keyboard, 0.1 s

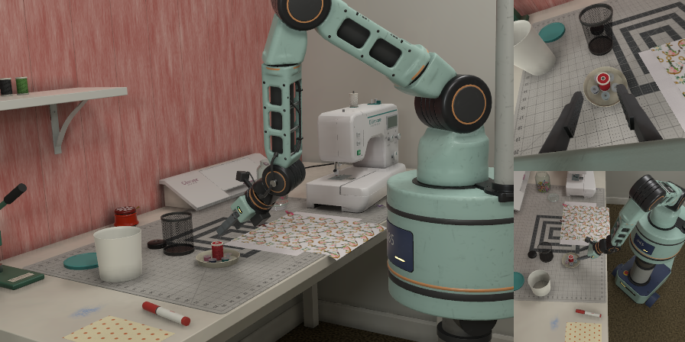R -91 430 1563, -59 64 50, 65 0 76, 50. Camera 525, -1 18 98, 100 5 0

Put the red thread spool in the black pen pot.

> w1
